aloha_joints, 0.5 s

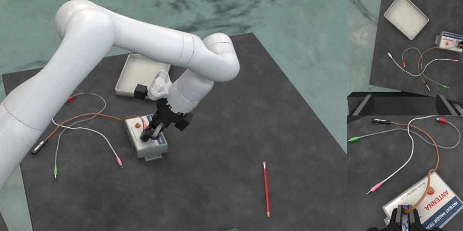R joints 6 46 14 70 -29 89 -33, 539 -227 911, -34 37 -86, 72 69 0, 8. L joints 32 27 -8 46 4 106 142, 458 39 1180, 0 0 -100, 0 -100 0, 85. Camera 37 -1129 1903, 40 63 -67, 86 -51 4
[0.559, 0.478, -0.148, 0.809, 0.070, 1.857, 2.470, 1.00, 0.106, 0.810, 0.250, 1.227, -0.513, 1.559, -0.579, 0.09]

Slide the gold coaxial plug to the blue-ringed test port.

[0.560, 0.478, -0.148, 0.810, 0.070, 1.856, 2.470, 1.00, 0.097, 0.661, 0.324, 1.548, -0.709, 1.287, -0.841, 0.06]
